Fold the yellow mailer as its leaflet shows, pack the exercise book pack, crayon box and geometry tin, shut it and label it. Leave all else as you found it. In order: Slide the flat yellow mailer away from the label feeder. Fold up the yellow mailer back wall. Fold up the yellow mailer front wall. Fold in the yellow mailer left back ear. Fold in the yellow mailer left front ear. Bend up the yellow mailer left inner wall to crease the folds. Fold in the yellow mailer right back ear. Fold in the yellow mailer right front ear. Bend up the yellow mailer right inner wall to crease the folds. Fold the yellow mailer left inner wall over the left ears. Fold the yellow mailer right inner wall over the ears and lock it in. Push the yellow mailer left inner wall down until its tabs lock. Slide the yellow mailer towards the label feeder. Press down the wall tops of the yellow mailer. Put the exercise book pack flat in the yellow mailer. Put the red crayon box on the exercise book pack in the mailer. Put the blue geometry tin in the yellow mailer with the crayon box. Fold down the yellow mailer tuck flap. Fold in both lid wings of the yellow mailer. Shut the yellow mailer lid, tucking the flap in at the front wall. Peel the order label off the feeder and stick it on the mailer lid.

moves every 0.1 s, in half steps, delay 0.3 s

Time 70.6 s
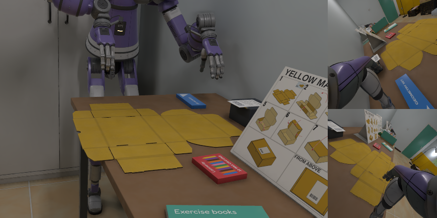C518 R454562574500600500532500405096t515488623i521606624m504606625r487607622e373493589 L552566595500600500468500595096t515512623i521394624m504394625r487393622e541558681

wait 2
B500497502
B500494505
B500491507
B500489509
B501487511
B501484513
B501481515
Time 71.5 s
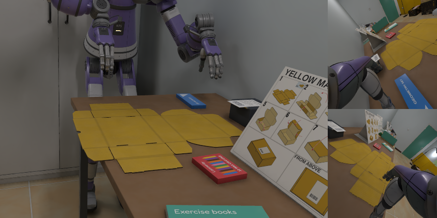C518 R453561573500600500533500406096t515488623i521606624m504606625r487607622e372493588 L551566596500600500467500594096t515512623i521394624m504394625r487393622e539558681

B500478518
B501476519
B501474521
B501472522
B501470525
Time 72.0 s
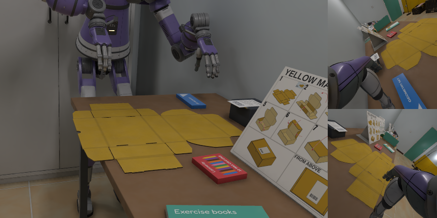C518 R450561570500600500538500408096t515488623i521606624m504606625r487607622e369493581 L547566598500600500462500592096t515512623i521394624m504394625r487393622e531558682

B501468526
B502466527
B502465528
B502463530
B502462531
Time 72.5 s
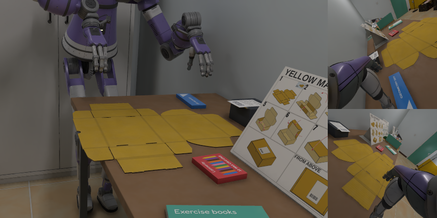C518 R446561565500600500546500411096t515488623i521606624m504606625r487607622e365493569 L541566601500600500454500589096t515512623i521394624m504394625r487393622e518558684

B502461532
B502461532
B502459533
B502458534
B502459533
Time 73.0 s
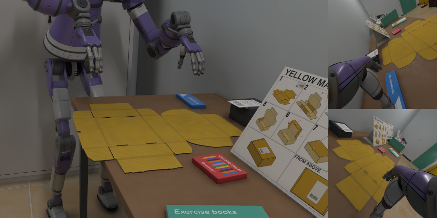C518 R442561558500600500555500416096t515488623i521606624m504606625r487607622e360493553 L533566604500600500445500584096t515512623i521394624m504394625r487393622e500558684

B502459533
B502458534
B502459534
B502458534
B502459533
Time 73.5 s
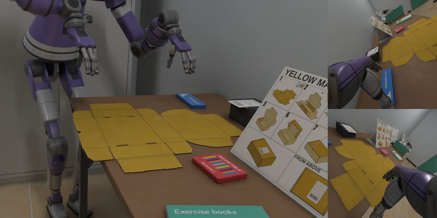C518 R438561549500600500565500424096t515488623i521606624m504606625r487607622e358493534 L522566606500600500435500576096t515512623i521394624m504394625r487393622e481558682

B502460532
B502461532
B502462531
B501464529
B501465528
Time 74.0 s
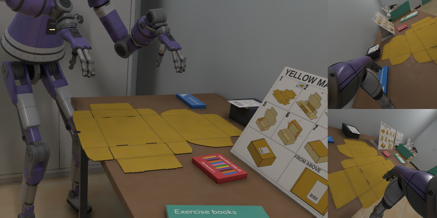C518 R435561540500600500574500433096t515488623i521606624m504606625r487607622e357493516 L511566607500600500426500567096t515512623i521394624m504394625r487393622e462558677

B501467527
B502469526
B502471523
B501473522
B501475520
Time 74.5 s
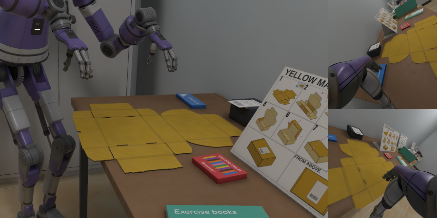C518 R434561533500600500581500441096t515488623i521606624m504606625r487607622e359493500 L502566607500600500419500559096t515512623i521394624m504394625r487393622e445558671

B501477518
B500480516
B500482515
B500485513
B501487510
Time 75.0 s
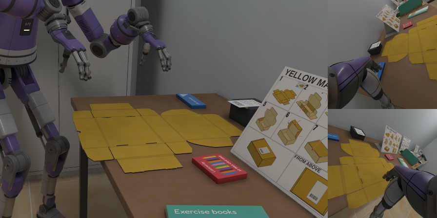C518 R433561527500600500585500447096t515488623i521606624m504606625r487607622e361493488 L496566606500600500415500553096t515512623i521394624m504394625r487393622e434558666

B501490508
B500493506
B500496504
hold
B500498501
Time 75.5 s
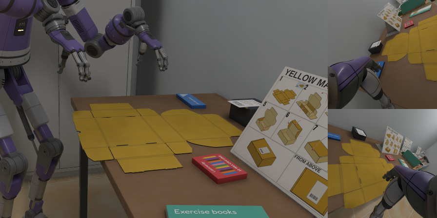C518 R433562524500600500587500450096t515488623i521606624m504606625r487607622e363493482 L493566605500600500413500550096t515512623i521394624m504394625r487393622e428558662

B501496503
B501494506
B502491508
B503488510
B504486512
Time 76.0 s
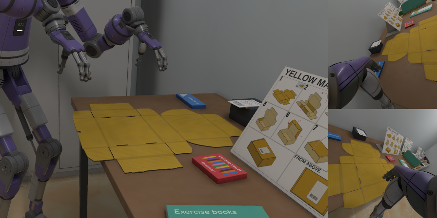C518 R434561524500600500587500451096t515488623i521606624m504606625r487607622e363493481 L492566606500600500413500549096t515512623i521394624m504394625r487393622e427558662

B504484515
B504482517
B505479519
B506477521
B506475523
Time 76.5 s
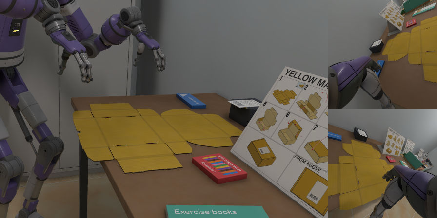C518 R435562521500600500589500455096t515488623i521606624m504606625r487607622e367493475 L491566605500600500411500546096t515512623i521394624m504394625r487393622e423558658

B507473525
B507471526
B508469528
B508467530
B509466531
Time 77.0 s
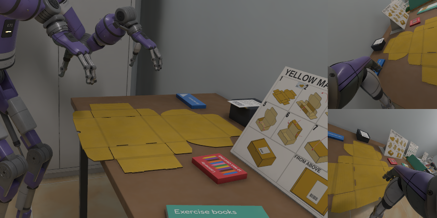C518 R439561515500600500593500463096t515488623i521606624m504606625r487607622e374493464 L487566603500600500407500538096t515512623i521394624m504394625r487393622e415558651

B509464533
B510463534
B510463534
B510461535
B510460537
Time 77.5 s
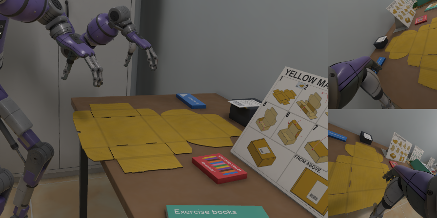C518 R444561507500600500596500473096t515488623i521606624m504606625r487607622e385493450 L482566601500600500404500527096t515512623i521394624m504394625r487393622e406558641

B511459538
B511459537
B511458538
B511459538
B511459539
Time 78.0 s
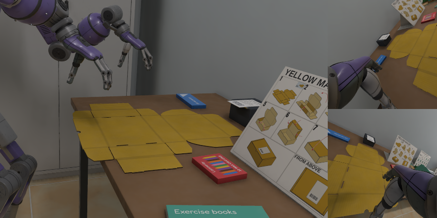C518 R452561499500600500599500486096t515488623i521606624m504606625r487607622e400493435 L477566597500600500401500514096t515512623i521394624m504394625r487393622e396558627

B511459538
B511459538
B511459537
B510459537
B510460536
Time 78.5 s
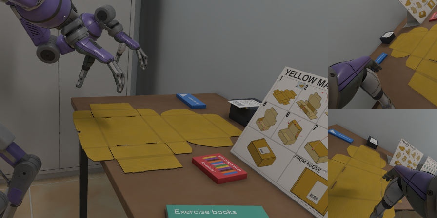C518 R460561493500600500600500499096t515488623i521606624m504606625r487607622e419493422 L473566593500600500400500502096t515512623i521394624m504394625r487393622e388558611

B510461536
B510462535
B510463534
B509464533
B509466531
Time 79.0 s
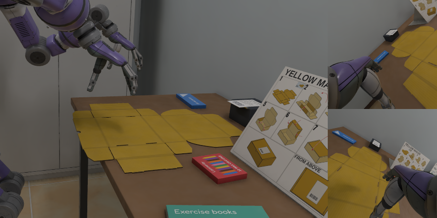C518 R470561486500600500599500513096t515488623i521606624m504606625r487607622e438493411 L468566587500600500401500487096t515512623i521394624m504394625r487393622e382558594

B508467530
B508468529
B507470527
B507472525
B507475523
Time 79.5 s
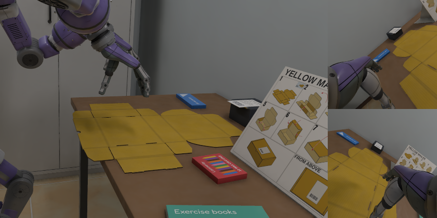C518 R479561482500600500597500525096t515488623i521606624m504606625r487607622e456493404 L465566583500600500403500476096t515512623i521394624m504394625r487393622e379558579

B506477521
B505479520
B505481518
B504483516
B503485513
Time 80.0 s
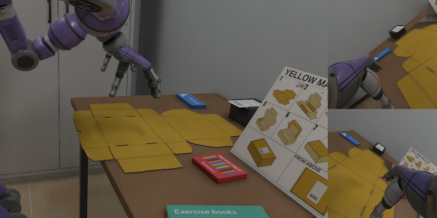C518 R485562480500600500595500532096t515488623i521606624m504606625r487607622e470493399 L464566579500600500405500468096t515512623i521394624m504394625r487393622e378558568

B503488511
B503490509
B502493506
B501496504
hold
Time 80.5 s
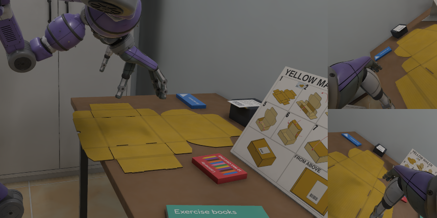C518 R490561479500600500593500538096t515488623i521606624m504606625r487607622e479493398 L463566576500600500407500463096t515512623i521394624m504394625r487393622e378558560

hold
hold
hold
hold
Lt504498501i500498499
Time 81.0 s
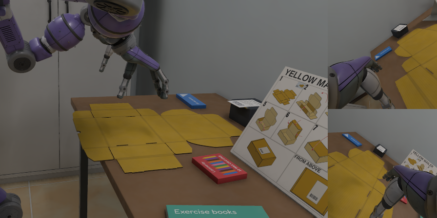C518 R491561479500600500592500539096t515488623i521606624m504606625r487607622e481493398 L462566576500600500408500462096t515512623i521394624m504394625r487393622e378558559

Lt531479502i501490496m500493499r500498499
Lt555449491i503474485m500482496r499488496
Lt553423471i505467477m500469489r497480491
Lt518413455i504473478m500464480r496469480
Lt488434461i503483483m500477485
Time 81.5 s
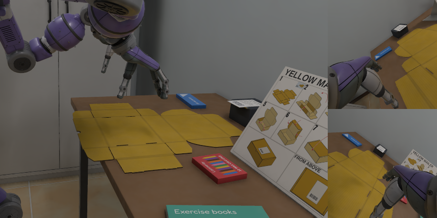C518 R491561479500600500592500539096t515488623i521606624m504606625r487607622e481493397 L462566576500600500408500462096t536501625i522389622m504389625r487392621e378558559

Lt479465479i501493492m501489491r498487489
Lt486487493i501497496m501495495r499494494
Lt491495498m500496496
Li500499499m500497497
R496502500502502504500 Li500499499
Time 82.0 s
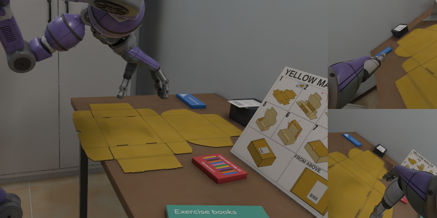C518 R491561479500600500592500539096t515488623i521606624m504606625r487607622e481493397 L462566576500600500408500462031t562400576i526359600m504350605r483358600e378558559

R492504502504504507500 Lt500499499i500499498
R484508504505506515500 Li500498497
R475510504508510521500
R469510505512514528500
R461510507515518533500
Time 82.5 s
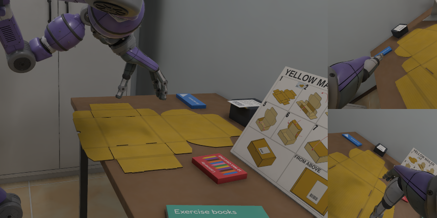C518 R489562480497600502593502537096t515488623i521606624m504606625r487607622e481493397 L462566576500600500408500462029t556397575i526359601m504347602r483355598e378558559

R455508509516522539500e495504491
R446506514519526546500e495504489
R444498517522530552500
R441492521523534558500
R440482524521540563500
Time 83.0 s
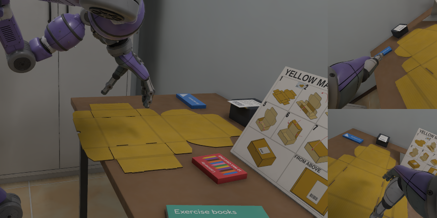C518 R480564482473595514594523526096t515488623i521606624m504606625r487607622e480495395 L462566576500600500408500462028t556396574i526360601m504347602r483355598e378557559

R443472529522546570500
R448460534525552575500e487510480
R457448535523554576500
R467436537522558583500
R483428538520562588500
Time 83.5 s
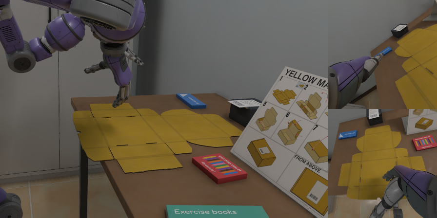C518 R462559490438560551571571504096t515488623i521606624m504606625r487607622e478498391 L462566576500600500408500462028t556396574i526360601m504347602r483355598e378558559

R502422535519566594500
R523418531519568598500
R542420526516570602500e481510476
R560426517515570605500e480504474
R575434507513570605500
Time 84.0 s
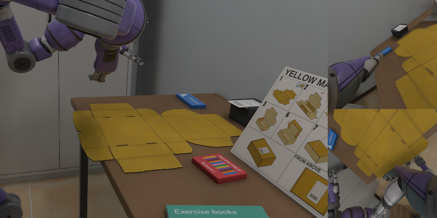C518 R458539501455501589500600499096t515488623i521606624m504606625r487607622e474501385 L462566576500600500408500462028t556396574i526360601m504347602r483355598e378557559

R590444497514570607500
R599458488516570611500
R606472479518570610500
R609488471518570610500
R603506463518568605500
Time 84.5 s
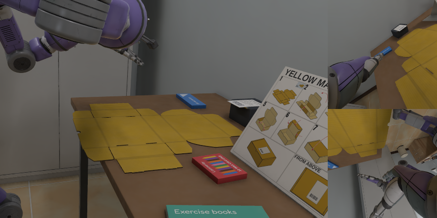C518 R479520504531480593428559537096t515488623i521606624m504606625r487607622e469503379 L462566576500600500408500462028t556396574i526360601m504347602r483355598e378557559

R594524455517566604500e486516489
R581540447516566602500e486518489
R569558442512568604500e488522495
R554568439509568597500e489524497
R533572441502564584500e493524499
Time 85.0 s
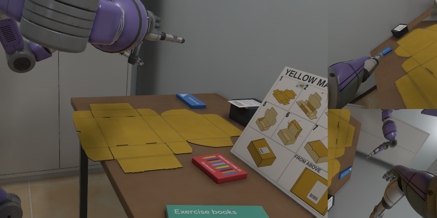C518 R507523493579526556448481583096t515488623i521606624m504606625r487607622e464506375 L462566576500600500408500462028t556396574i526360601m504347602r483355598e378557559

R515568441496558572500e493528504
R500566442492554564500e493530504
R485562445489546557500e493528504
R475558447490542555500e493526504
R467552449488538551500e491526505
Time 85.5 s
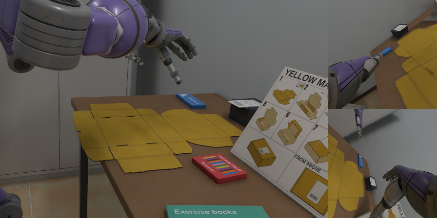C518 R516541477560578519519462591096t515488623i521606624m504606625r487607622e462511374 L462566576500600500408500462028t556396574i526360601m504347602r483355598e378558559

R462544452486534548500e493524504
R458536454486528543500e493522504
R456532457486524539500e492520502
R459524463488522533500e492518502
R464518469489518528500e492514502
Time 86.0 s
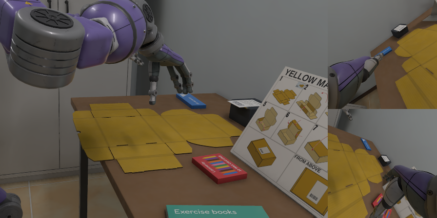C518 R508556462518598496564491577096t515488623i521606624m504606625r487607622e460518375 L462566576500600500408500462028t556396574i526360601m504347602r483355598e378557559

R467516474490514525500e495512503
R473512478490510521500e496510502
R479508481492508515500e496510502
R485504488496506509500e496506502
R490502494498504505500
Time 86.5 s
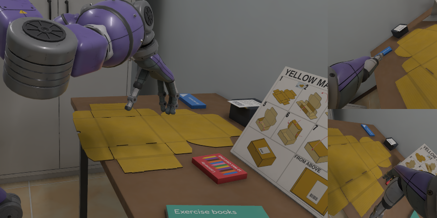C518 R495563452485598485575521562096t515488623i521606624m504606625r487607622e457522374 L462566576500600500408500462028t556396574i526360601m504347602r483355598e378557559

R497500499499500503500
hold
hold
hold
Rt509505502i500504498m500501500
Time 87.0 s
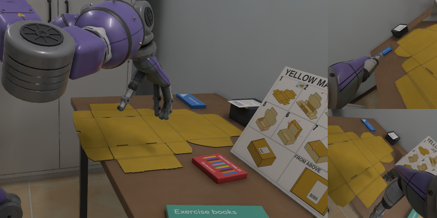C518 R492563450478596483576527559096t515488623i521606624m504606625r487607622e456523374 L462566576500600500408500462028t556396574i526360601m504347602r483355598e378558559

Rt540530500i501512494m500511498r500505499
Rt558560485i504528483m500524495r498515494
Rt546583464i505535474m500537484r497523488
Rt504585453i505528477m500532480r496525484
Rt482558465i502513487m501515489
Rt479529481m501509491r498512489
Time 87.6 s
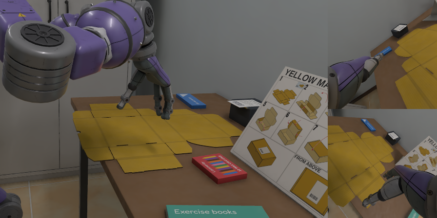C518 R492563450478596483576528559087t556516623i522617619m504619624r487613620e457523375 L462566576500600500408500462028t556396574i526360601m504347602r483355598e378558559

Rt490509495i500503496r499508493
Rt495503499m500504496r499506495
R505516497500498500500t497501501i501503496r500502498 L482498478499504503500
R511538495500496500500r500500499 L455498447498512505500
R514552493502494499500t499500500r500501499 L439500428498520510500
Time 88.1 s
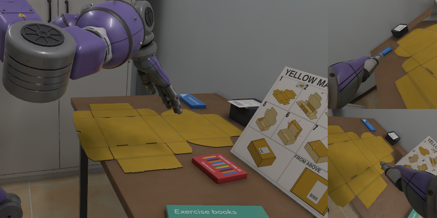C518 R492563450478596483576527559029t558603574i526641600m505652603r483643600e457523375 L462566576500600500408500462028t556396574i526360601m504347602r483355598e378558559

R517556494501494497500t501500500r500501499 L438506426497526513500
R517554494501494497500t500500499 L459526451497532517500
R518554495501494497500 L483552480497538520500
R520556494501494497500 L508572512497536520500
R517554494502494499500 L526582534497530517500
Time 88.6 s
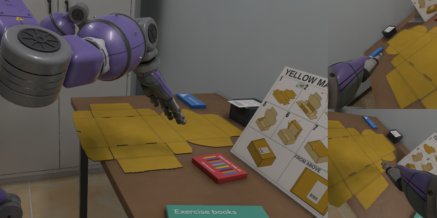C518 R495572448479596483574527562029t555604575i527641600m505654602r482646597e455526374 L451566564494600500404495474028t556396574i526360601m504347602r483355598e370559557

R517556494502494499500 L536588549497526513500
R517554494503494496500t500500501 L539588550497522511500
R509554495501494497500 L525576536498514505500
R498548496 L507558514
R478534491 L476538492
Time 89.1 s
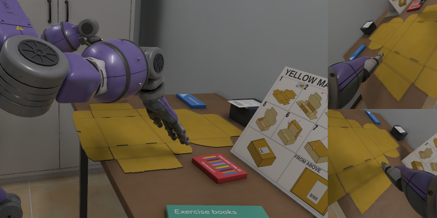C518 R499585447481597483571526566029t555604574i527641600m505654602r482645597e453530376 L452581565480598501402480501028t556396574i526360601m505347602r483355598e371556561

R455514482 L446516478e443510482
R443502477 L428502474e427504481
R436500476t501500500m500499500 L423500472e422498484
R439500477 L426500473m500501501e425494485
R440500479501500502500t501500500m500499501 L426500473
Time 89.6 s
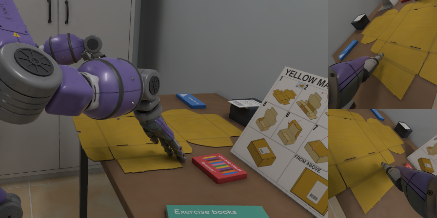C518 R498597445483597483569524568029t556604575i527641600m504654601r482645597e449532374 L453597570476597502403476509028t556396574i526360601m504346601r483355598e368557560

R450478481504486500500t497501500m500499502 L453490495498510501500m500501502
R466448486510466497500t498501500m500500501 L495474525497522499500m500501502
R463442490514454497500t499500500m500500501 L526466547498532496500
R449460492514454497500t501500500 L539468550498534496500
R433480496514458497500m500499500 L542474546498534496500m500500499
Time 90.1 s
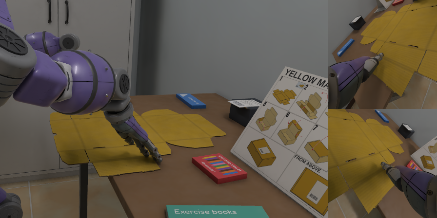C518 R481595439484597484567523571029t556604575i527641600m504654602r482645597e443522364 L433596563477597502403477511028t556396574i526360601m504346601r483355598e349555557

R427494501513460498500m500501498 L548478545498534496500
R424508510513462498500 L555484542497534495500
R426516518510464497500m500502497 L557490536497532495500
R429522527510466497500 L559494533497530495500
R431526537511466499500 L562498529497530495500
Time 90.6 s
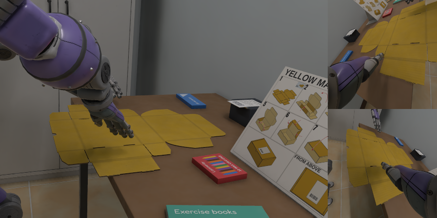C518 R467586438493599491535511593028t556604575i527641600m504652604r482645597e444499358 L443589576482598507410480540028t556396574i526360601m504347602r483355598e360549569

R438530550511466499500 L565504525498528496500
R446532561510468497500 L565508521498528496500
R457532574510470497500 L565510518500526496500
R467532584510470497500 L566512516500526496500
R477524565508478498500 L547508509500518496500
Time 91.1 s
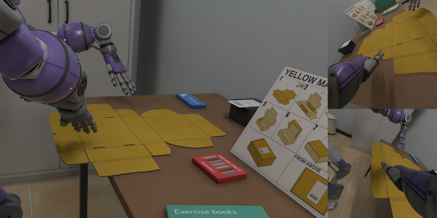C518 R450592447497600499504501600027t556604575i527641600m504651606r482645597e441509359 L459588584488599508424485564028t556396574i526360601m504347602r483355598e380545574

R492510529 L520504503
L503500501
L500500500500500500500
R500500500 L500500500
hold
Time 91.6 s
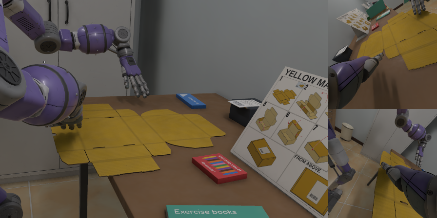C518 R442599463499600505483495598027t556604575i527641600m504651606r482645597e438531367 L472590587492599509437488576028t556396574i526360601m504347602r483355598e397541573

R502516499500498500500
R504536498500496500500
R506550499500496500500
R507552501500496500500 L500502500
R504540500 L496520497492496493500
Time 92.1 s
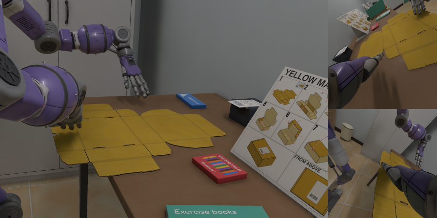C518 R442600463499600505483495598027t556604575i527641600m504651606r482645597e438531367 L472590587492599509437488576028t556396574i526360601m504347602r483355598e397541573

R502520499498498501500 L493548495479492481500
Rm500504495r500499500 L491566491471490474500
Rm500504495r500499501 L494568488470490473500
Rm500502497r499497503 L520554469473496473500
Rr499498503 L555536449477502476500
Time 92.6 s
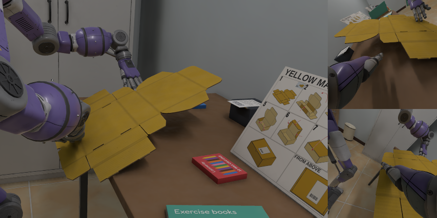C518 R444610463499600506480494598028t556604575i527641600m504651605r482646596e438536370 L471592586495600505435493576028t556396574i526359601m504347602r483355598e395543572

Rm500501497r499497504 L580522437480506479500
Rr500497504 L581518434481506480500
Rm499502495r500496504 L573512422486508487500
Rm499501498 L562504406493508495500
Rm500501498r499496505 L553502392499510498500
